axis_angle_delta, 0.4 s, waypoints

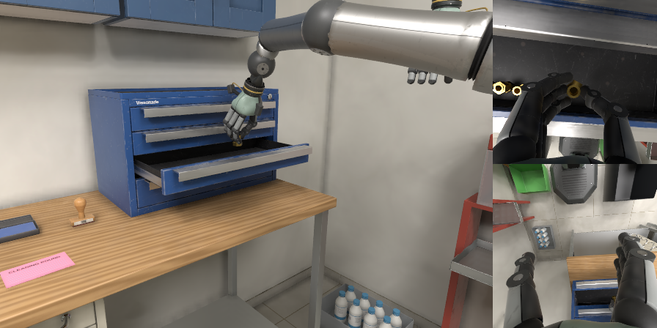R 336 -19 408, 0 0 -100, 0 100 0, 126, tips 0 -75 145, 23 74 147, 0 74 147, -23 74 147. L 810 192 229, 43 0 -90, 3 -100 2, 17, tips 0 16 145, 23 -12 146, 0 -18 147, -23 -12 146. Camera -8 844 409, 74 -62 -25, -64 -77 1

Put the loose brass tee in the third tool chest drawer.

right rotation: 0.36 -0.93 0.02 0.1
left position: 0.4 0.0 -3.0; gripper: 0.2; thumb: 0.0 -0.6 -0.2; index: 0.0 0.0 0.0; middle: 0.0 0.8 -0.3; ring: 0.0 0.0 0.0
